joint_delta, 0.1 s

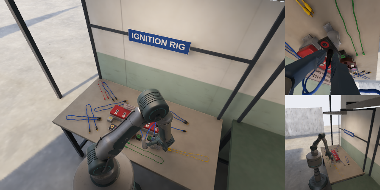R joints 66 35 134 -110 -35 24, 302 -285 131, 48 25 -84, -40 92 4, 20. Torso joints 266. Base. Camera -274 -226 1179, 70 4 -71, 7 -100 2

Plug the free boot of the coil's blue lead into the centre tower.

R504471505465490538500 B500500500
